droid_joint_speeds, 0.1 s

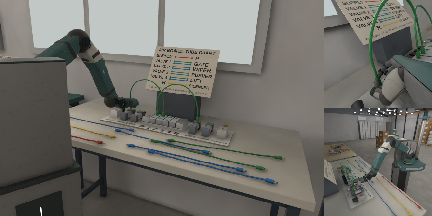R joints 69 52 101 -41 70, 348 -641 74, 77 -41 -49, -46 -89 3, 2, tips 18 34 106, 19 57 108, 7 45 62. Torso joints 648. Base. Camera -895 118 502, 74 -60 -29, -62 -78 4

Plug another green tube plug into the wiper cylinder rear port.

[0.00, 0.00, -0.03, 0.03, 0.00, 1.00, 0.000, 0.000, 0.000, 0.000, 0.000, 0.000, 0.000, 0.000, 0.000, 0.000, 0.000, 0.000, 0.00]
